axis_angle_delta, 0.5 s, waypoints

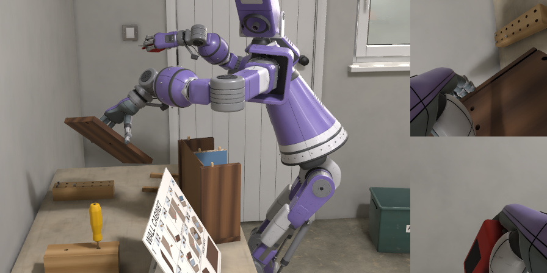R 557 -324 452, 67 -66 -34, 73 66 16, 33, tips -4 21 121, 21 65 124, 3 74 126, -16 67 122. L 502 419 277, 18 65 -74, -89 43 17, 96, tips 16 20 119, 22 -111 121, 4 -110 124, -12 -110 120. Base. Camera -58 1978 791, 16 -94 -29, -99 -17 -1

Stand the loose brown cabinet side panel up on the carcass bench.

right position: -0.1 0.0 0.1; gripper: 1.7; thumb: 1.5 4.8 -2.0; index: -0.1 -2.5 -1.1; middle: 0.1 -1.8 -0.6; ring: 0.3 -0.6 -0.2
left position: 0.0 -0.1 0.1; thumb: -0.5 -1.7 0.4; index: 0.0 1.6 0.5; middle: 0.0 1.1 0.1; ring: 0.0 0.7 0.2
base: -1.1 -8.4 0.2
